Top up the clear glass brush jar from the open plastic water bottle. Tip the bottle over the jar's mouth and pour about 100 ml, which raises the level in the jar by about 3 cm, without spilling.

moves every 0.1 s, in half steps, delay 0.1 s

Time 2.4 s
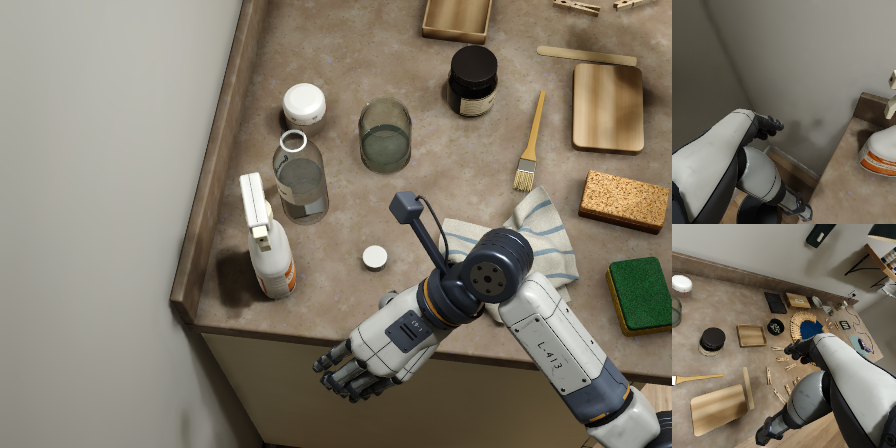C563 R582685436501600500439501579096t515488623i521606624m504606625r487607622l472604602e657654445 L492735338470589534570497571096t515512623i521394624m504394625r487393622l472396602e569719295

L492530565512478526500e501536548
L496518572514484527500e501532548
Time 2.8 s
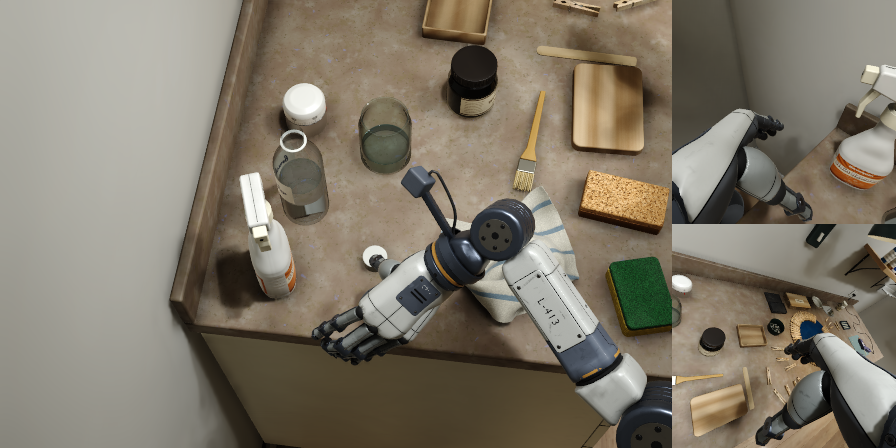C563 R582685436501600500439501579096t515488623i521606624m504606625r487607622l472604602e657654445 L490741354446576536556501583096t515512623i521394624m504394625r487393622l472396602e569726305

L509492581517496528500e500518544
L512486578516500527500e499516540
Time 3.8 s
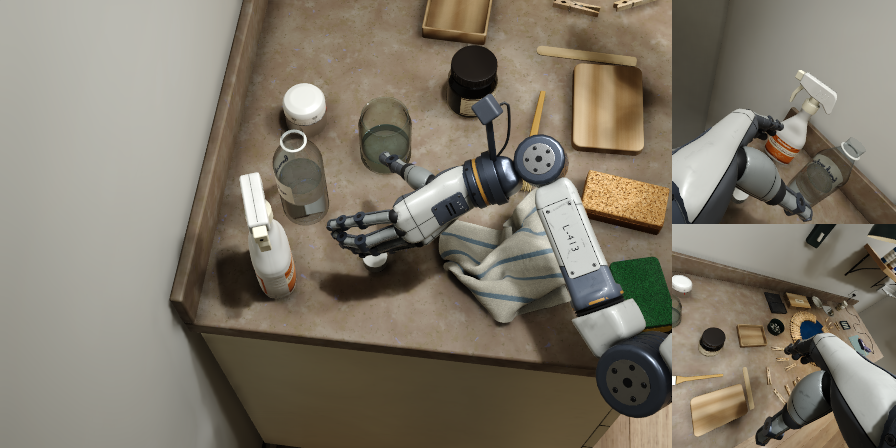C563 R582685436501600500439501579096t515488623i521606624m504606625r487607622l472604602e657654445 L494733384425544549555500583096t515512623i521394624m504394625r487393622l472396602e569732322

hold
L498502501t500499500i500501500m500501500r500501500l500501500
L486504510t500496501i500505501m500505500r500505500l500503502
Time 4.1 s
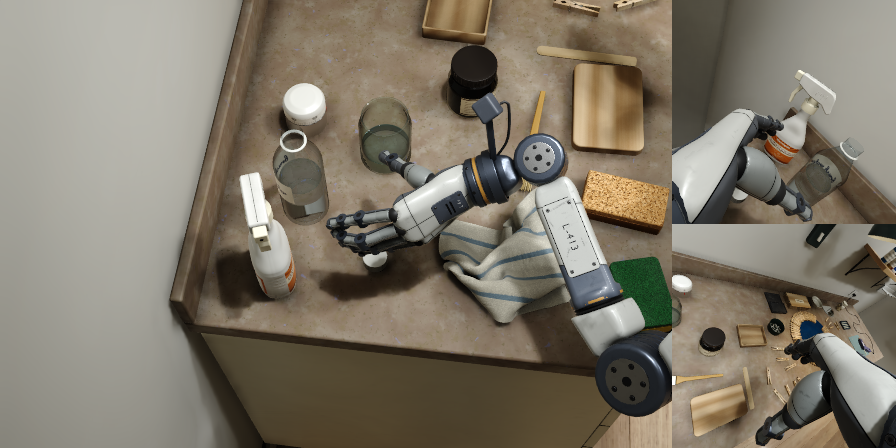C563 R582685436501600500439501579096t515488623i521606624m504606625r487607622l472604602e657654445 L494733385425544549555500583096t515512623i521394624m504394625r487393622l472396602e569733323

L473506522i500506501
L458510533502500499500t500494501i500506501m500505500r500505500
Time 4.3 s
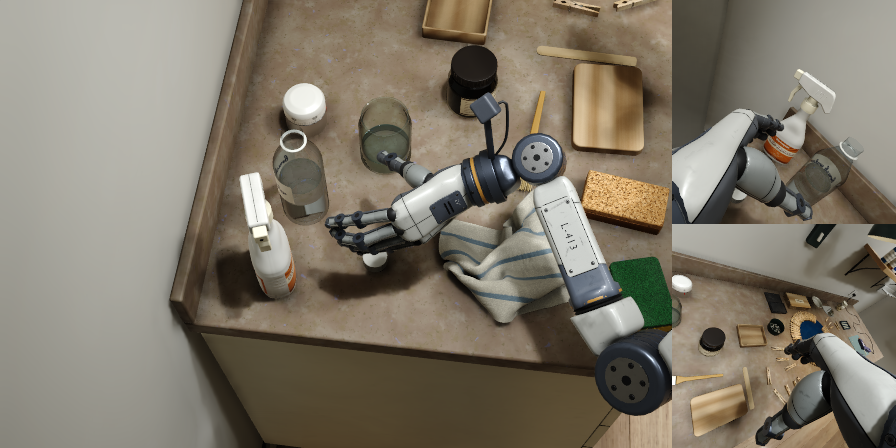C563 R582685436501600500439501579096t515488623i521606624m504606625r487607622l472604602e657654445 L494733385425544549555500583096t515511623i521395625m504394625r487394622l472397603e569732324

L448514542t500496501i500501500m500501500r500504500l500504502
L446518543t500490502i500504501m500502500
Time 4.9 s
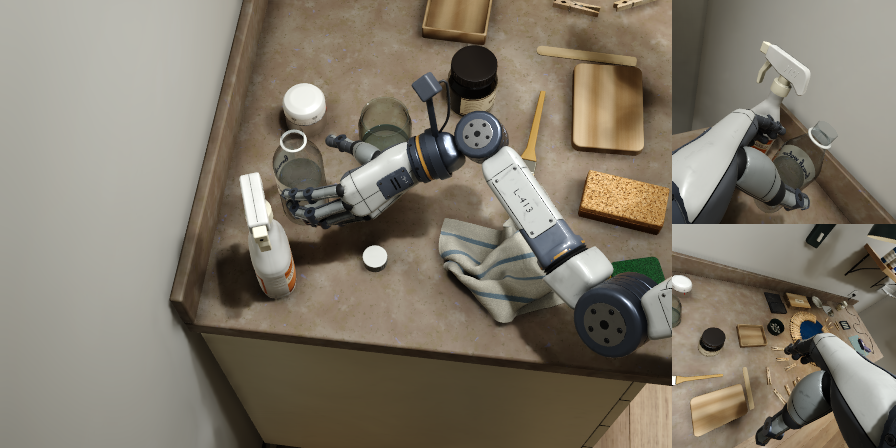C563 R582685436501600500439501579096t515488623i521606624m504606625r487607622l472604602e657654445 L479738397425544550555500583085t515502625i521403626m504400625r488401622l472402605e564729340

L469518522i500496499
L475514515i500495499m500499500
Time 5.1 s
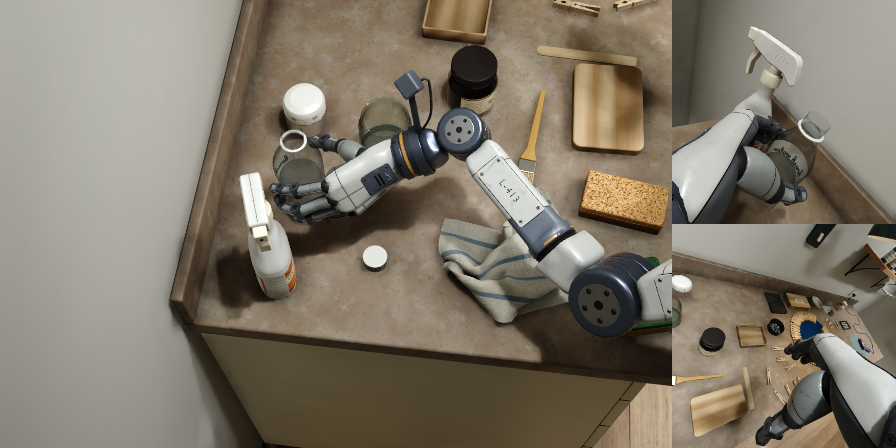C563 R582685436501600500439501579096t515488623i521606624m504606625r487607622l472604602e657654445 L473741401425544550555499583074t515494626i521407626m504403625r488401622l472402605e563727345

L481514512
L488508508
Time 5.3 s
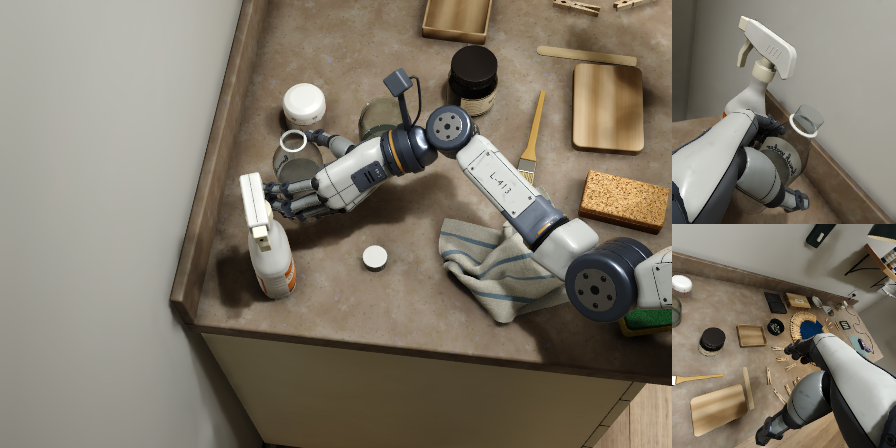C563 R582685436501600500439501579096t515488623i521606624m504606625r487607622l472604602e657654445 L470743403425543550555499583086t515503625i521402625m504402625r488401622l472402605e563725348

hold
hold
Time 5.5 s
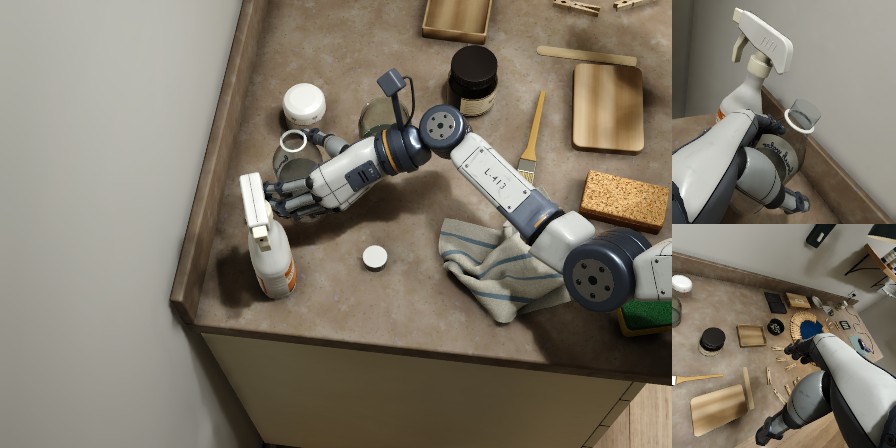C563 R582685436501600500439501579096t515488623i521606624m504606625r487607622l472604602e657654445 L468744404425543550555500583087t515504624i521402625m504402625r488401622l472402605e562724350

hold
Lt500487500i500512500m500512500r500512500l501506503
hold
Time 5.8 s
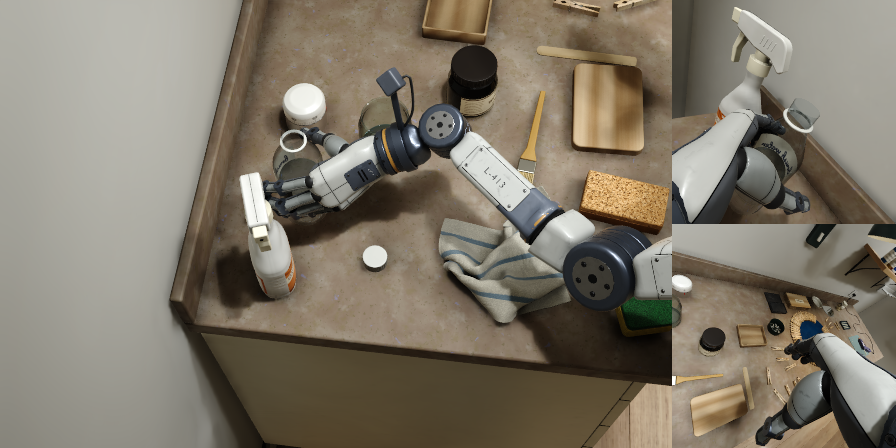C563 R582685436501600500439501579096t515488623i521606624m504606625r487607622l472604602e657654445 L468744404425543550555500583087t515504624i521402625m504402625r488401622l472402605e562724350

Lt500488500i500511500m500512500r500512500l501507503
Lt500489500i500511500m500512500r500512500l500511502
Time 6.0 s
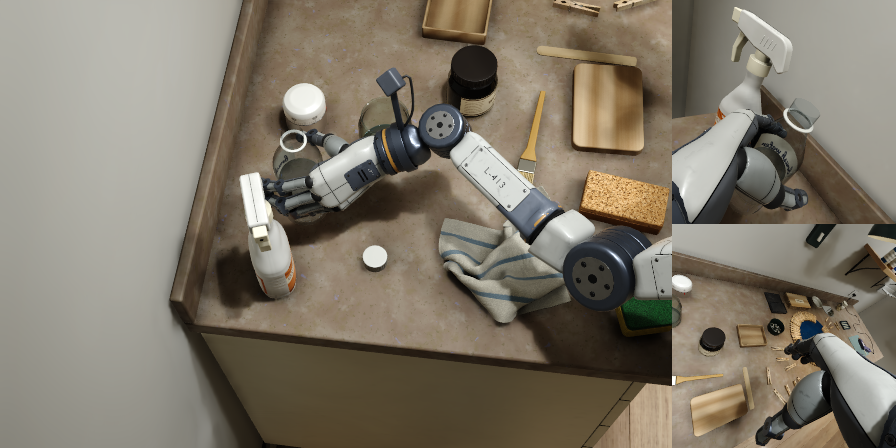C563 R582685436501600500439501579096t515488623i521606624m504606625r487607622l472604602e657654445 L468744404425543550555500583068t515495625i521412626m504411625r488410622l472406607e562724350

Lt500489500i500511500m500512500r500512500l500514501
Lt500489500i500512500m500512500r500499500l500512500
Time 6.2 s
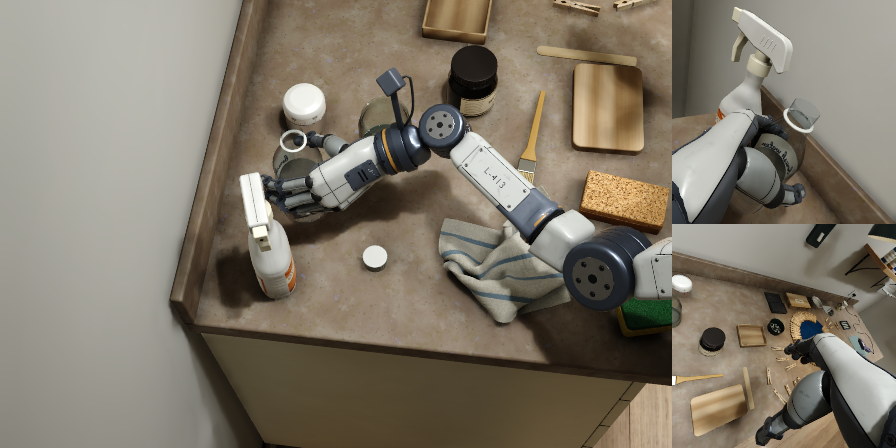C563 R582685436501600500439501579096t515488623i521606624m504606625r487607622l472604602e657654445 L468744404425543550555500583058t515490624i521417626m504417625r488416622l473411609e562724350

Lt500503500i500512500m500512500r500496500l499500500
Li500510500m500506500l500496500
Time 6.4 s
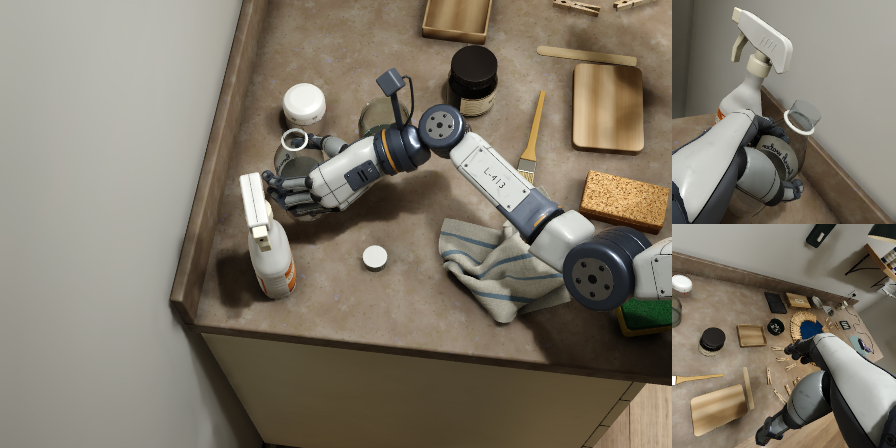C563 R582685436501600500439501579096t515488623i521606624m504606625r487607622l472604602e657654445 L468744404425543550555500583046t515485625i521424626m504425625r487419622l472418609e562724350

Lt500491499i500502499m500500499r500501500l500501500
L500500500t502476496i500503498m500500498l501500500
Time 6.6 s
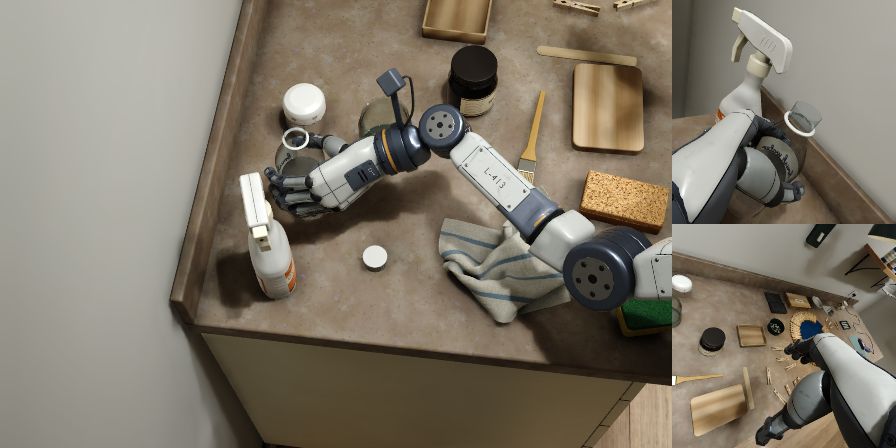C563 R582685436501600500439501579096t515488623i521606624m504606625r487607622l472604602e657654445 L468744404425543550555500583045t515490624i521430626m504429626r488416622l472417609e562724350

Lt502468494i500506498m500502498r500503499l500501500
Lt501477495i500510498m500506498r500503499l500502500
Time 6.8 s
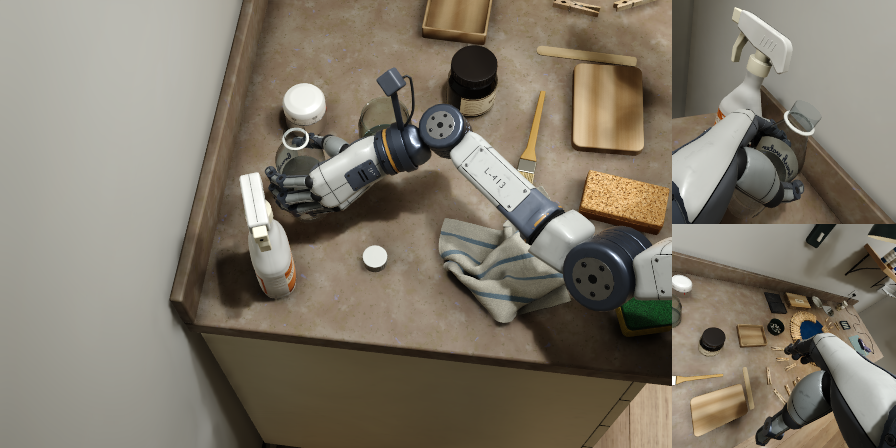C563 R582685436501600500439501579096t515488623i521606624m504606625r487607622l472604602e657654445 L468744404425543550555500583041t516483624i521428625m504426625r488417622l472418609e562724350

Lt501480496i499514497m500511497r500503500
Li499514497m500512497r500504500
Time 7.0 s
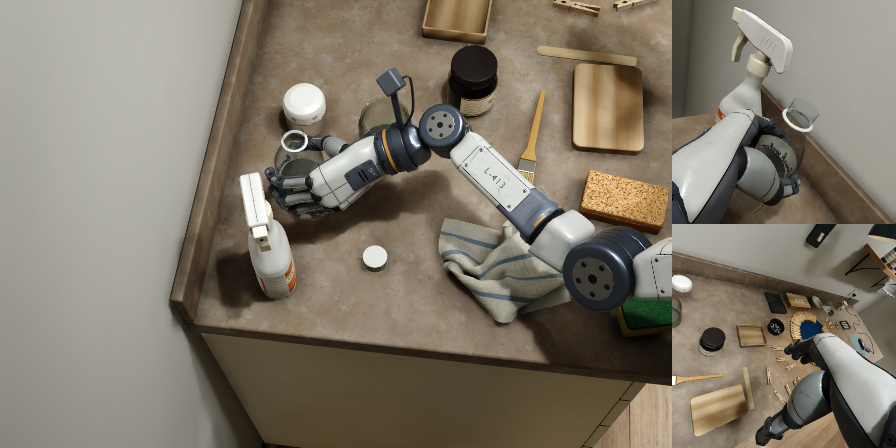C563 R582685436501600500439501579096t515488623i521606624m504606625r487607622l472604602e657654445 L468744404425543550555500583035t516478623i521428625m504426625r488418621l472417609e562724350

Lm500511497l500504500
Li500511498r500503500
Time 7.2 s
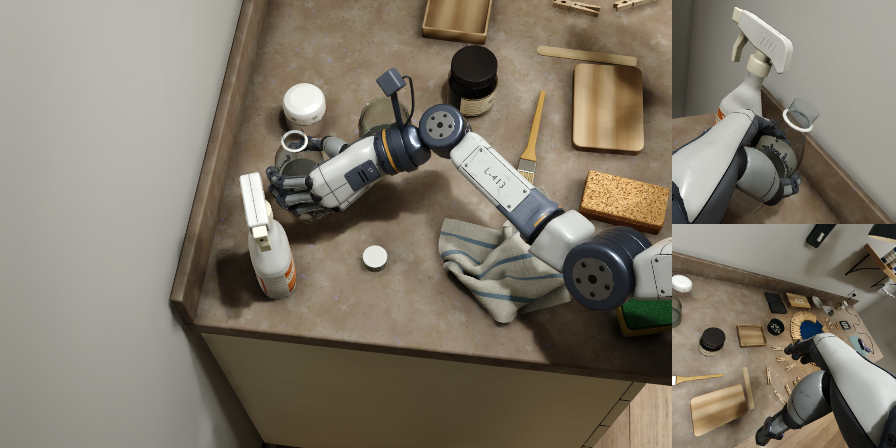C563 R582685436501600500439501579096t515488623i521606624m504606625r487607622l472604602e657654445 L468744404425543550555500583034t516478623i521431624m504428625r488420621l472418609e562724350

Lt500488498i500506499m500507498
L500490500l501503500
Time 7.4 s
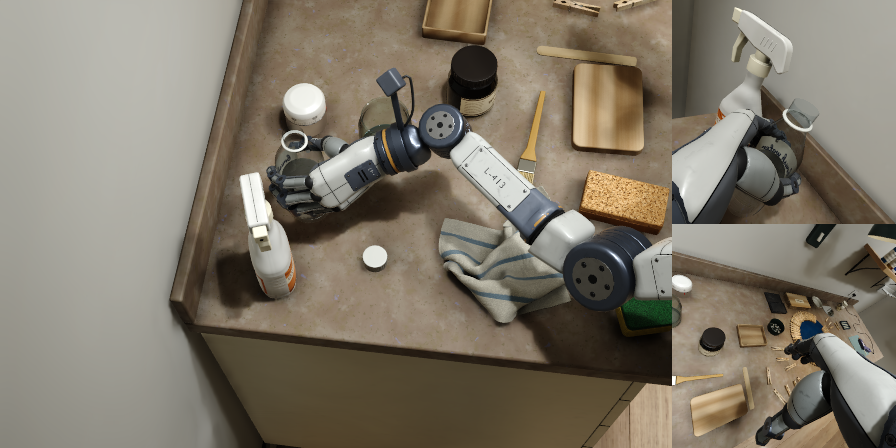C563 R582685436501600500439501579096t515488623i521606624m504606625r487607622l472604602e657654445 L468744404425543550555500583033t516478623i521431624m504428625r487421621l472420609e562724350

L500472500e491494490
L506456498492502502500t500486498
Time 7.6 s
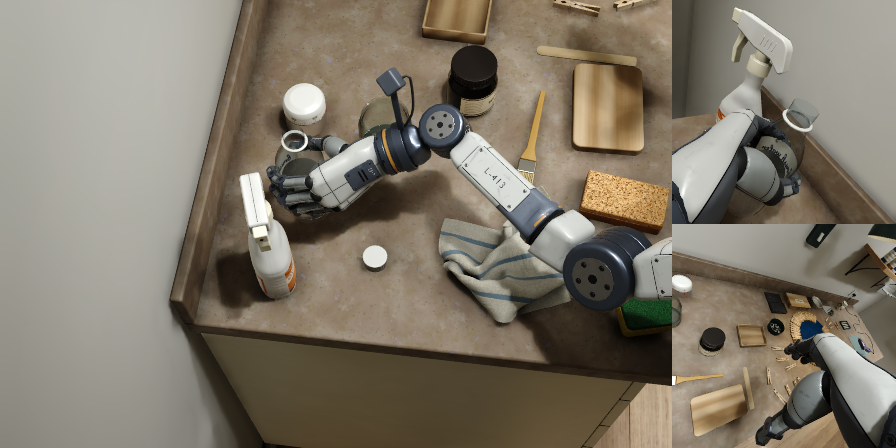C563 R582685436501600500439501579096t515488623i521606624m504606625r487607622l472604602e657654445 L468743404425544550555500583034t516479623i521431624m504428625r487421622l472420609e562724350

L517450493480506504500t500483497i500508499
L526458488470506505500t500480496i500509499m501508498r500502500
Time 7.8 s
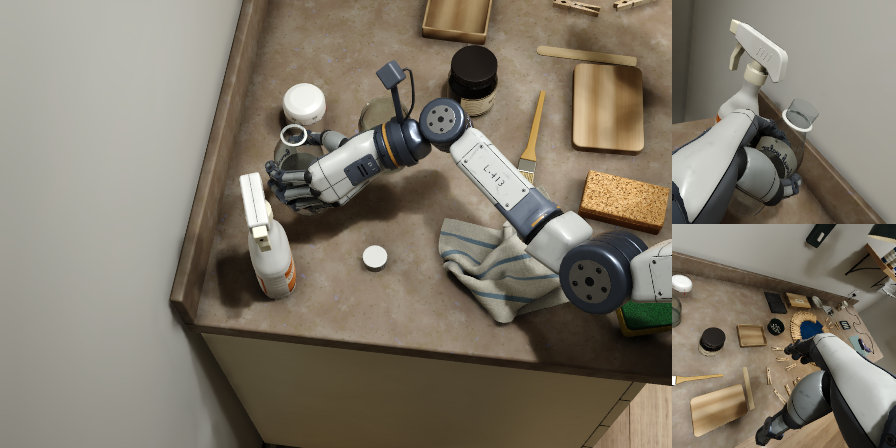C563 R582685436501600500439501579096t515488623i521606624m504606625r487607622l472604602e657654445 L469739404425544549556502583034t516479623i521431624m504428625r487421622l472420609e561723348

L530466487464506506500t500479496
L530478489462508507500i500510498r500503500
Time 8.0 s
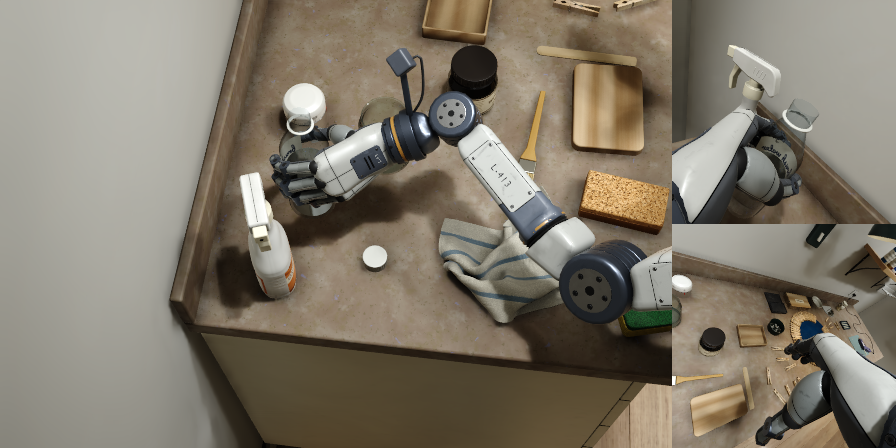C563 R582685436501600500439501579096t515488623i521606624m504606625r487607622l472604602e657654445 L472735402425548546557512581034t516479623i521431624m504428625r487421622l472420609e561724345

L528484490464508506500l500503500
L526490490464506506500
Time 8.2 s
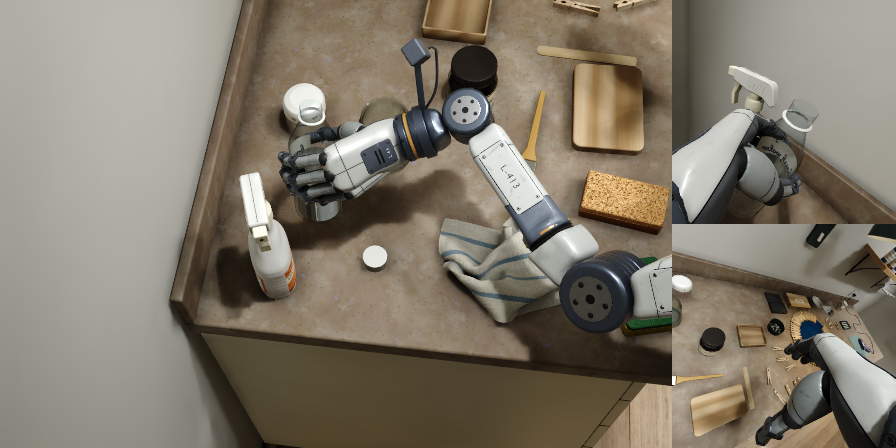C563 R582685436501600500439501579096t515488623i521606624m504606625r487607622l472604602e657654445 L475732401425552541559524577034t516479623i521431625m504429625r487422622l472420609e560724343

L524494495463506509500
L522502498462508507500
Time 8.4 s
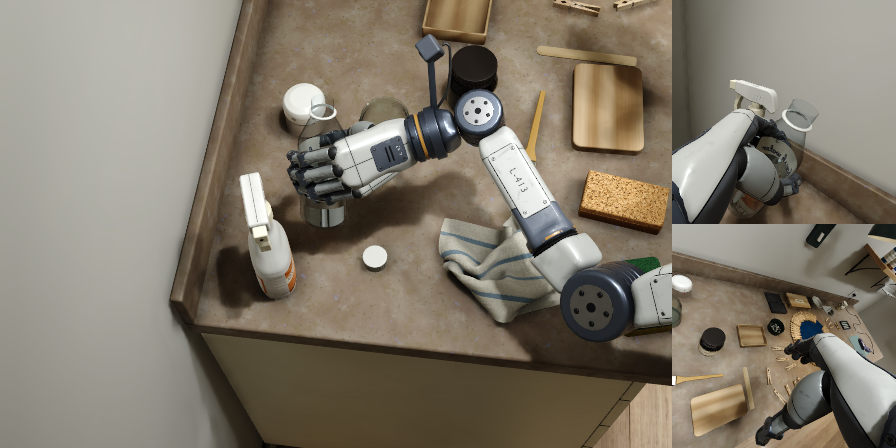C563 R582685436501600500439501579096t515488623i521606624m504606625r487607622l472604602e657654445 L478732399425555536560535572033t516479623i521431624m504429625r487422622l472420609e560725340

L520506498462508507500
L520508498462506507500r501503499l501504500
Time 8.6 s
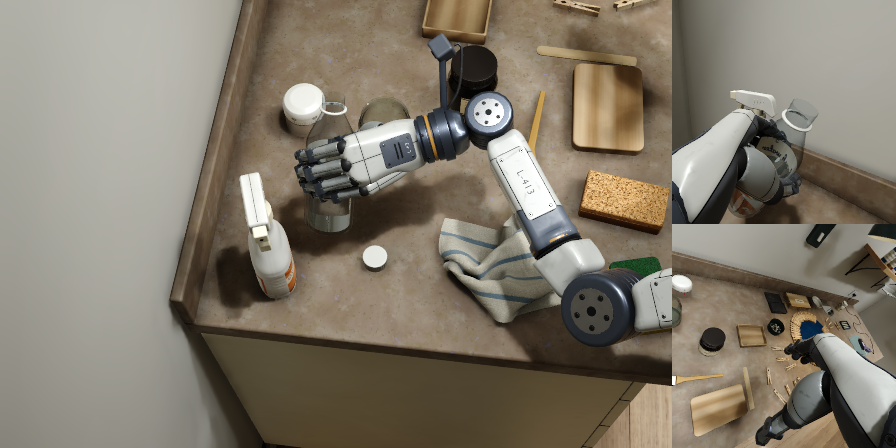C563 R582685436501600500439501579096t515488623i521606624m504606625r487607622l472604602e657654445 L480732399424557532561544566033t516479623i521431624m504429625r487422622l472421609e561725339

L521510500464506506500
L519512501464508506500e496496487
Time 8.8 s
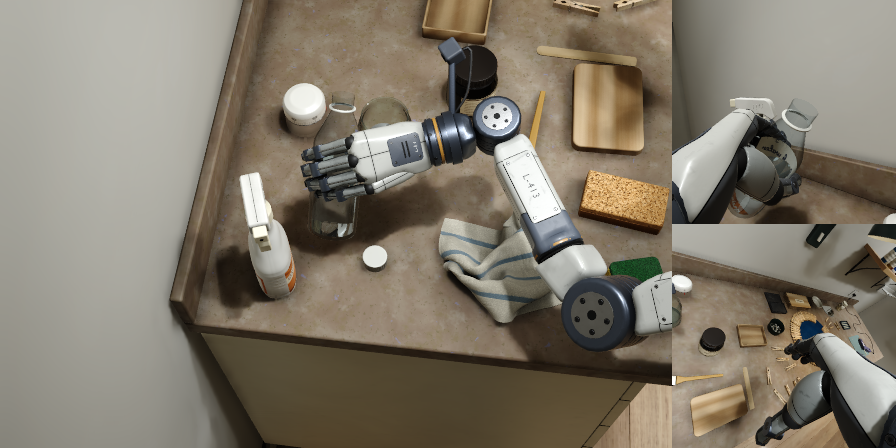C563 R582685436501600500439501579096t515488623i521606624m504606625r487607622l472604602e657654445 L482733398423559524561557555033t516479623i521431624m504429625r487422622l472421609e561726337

L517516501462508507500e497494488
L517518501462506507500e498498492
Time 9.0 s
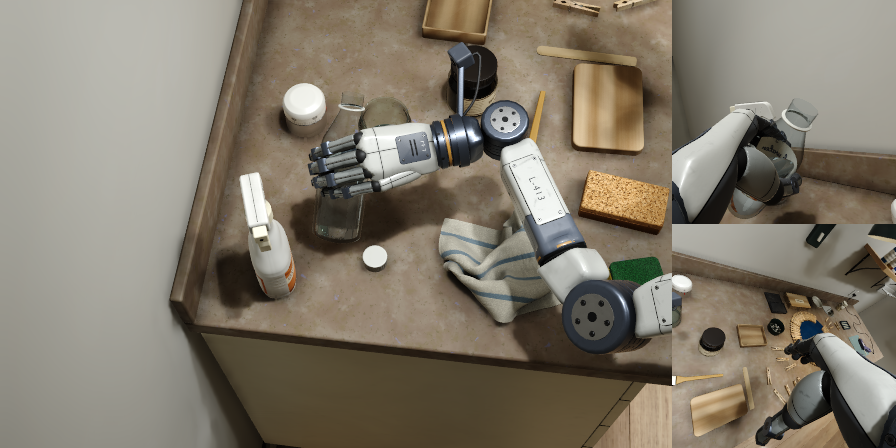C563 R582685436501600500439501579096t515488623i521606624m504606625r487607622l472604602e657654445 L485735398422560519561565546033t516479623i521431624m504429625r488422621l472421609e560725336

L517520501462506505500
L517518501464506504500
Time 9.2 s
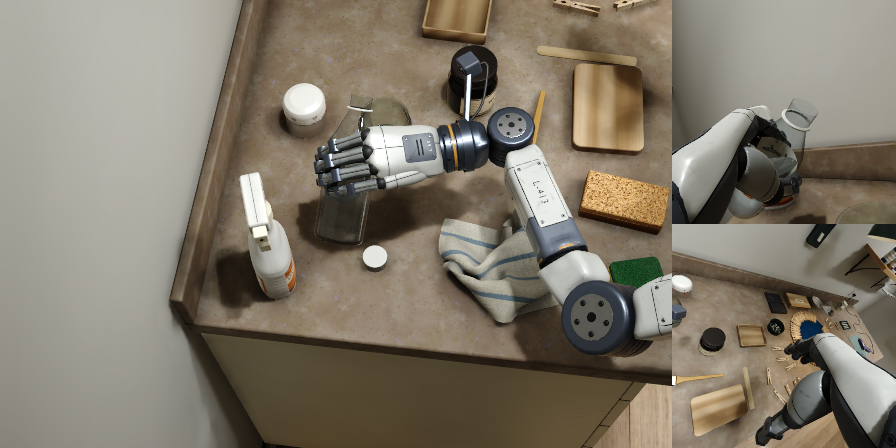C563 R582685436501600500439501579096t515488623i521606624m504606625r487607622l472604602e657654445 L486737398421560512560572534033t516479623i521431624m504429625r488422621l472421609e560725335

L515518502466506506500
L513516502471506506500
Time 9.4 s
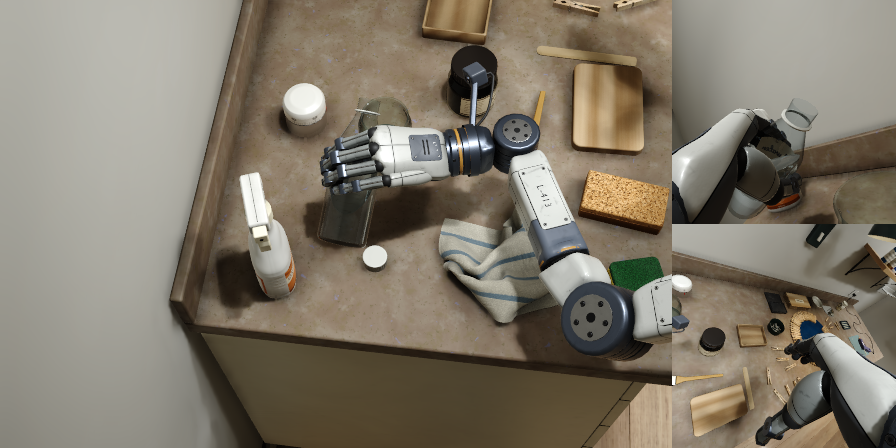C563 R582685436501600500439501579096t515488623i521606624m504606625r487607622l472604602e657654445 L488739398420559506559578523033t517479623i521431624m504429625r488422621l472421609e560725335

L509512502480504504500t498480495m500508497
L507506502488502501500
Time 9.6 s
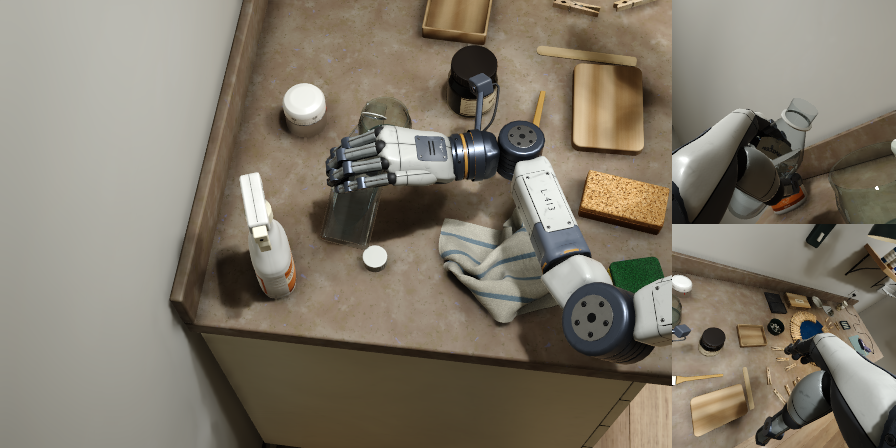C563 R582685436501600500439501579096t515488623i521606624m504606625r487607622l472604602e657654445 L489741398418557501557581513033t517479623i521432624m504429625r488422621l472421609e561726334

hold
hold
